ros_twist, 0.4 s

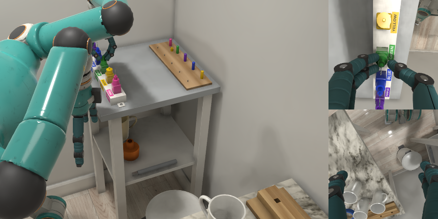R 331 -184 241, 0 0 -100, 0 100 0, 126, tips 0 -75 146, 12 74 147, -12 74 147. L 282 433 101, 0 -1 -100, -91 -41 0, 14, tips 0 16 145, 12 -15 147, -12 -15 147. Base. Camera 504 -875 847, 1 80 -60, 100 0 2

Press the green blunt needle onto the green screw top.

right_twist: {linear: {x: 0.000, y: 0.000, z: 0.000}, angular: {x: 0.00, y: 0.00, z: 0.00}}
right_gripper: {position: 0.126}
right_thumb: {thumb_x: 0.000, thumb_y: 0.000, thumb_z: 0.000}
right_index: {index_x: 0.000, index_y: 0.000, index_z: 0.000}
right_middle: {middle_x: 0.000, middle_y: 0.000, middle_z: 0.000}
left_twist: {linear: {x: 0.003, y: -0.002, z: 0.010}, angular: {x: 0.00, y: 0.00, z: 0.00}}
left_gripper: {position: 0.015}
left_thumb: {thumb_x: 0.000, thumb_y: 0.000, thumb_z: 0.000}
left_index: {index_x: 0.000, index_y: 0.003, index_z: -0.001}
left_middle: {middle_x: 0.000, middle_y: 0.003, middle_z: -0.001}
cmd_vel: {linear: {x: 0.000, y: 0.000}, angular: {z: 0.000}}
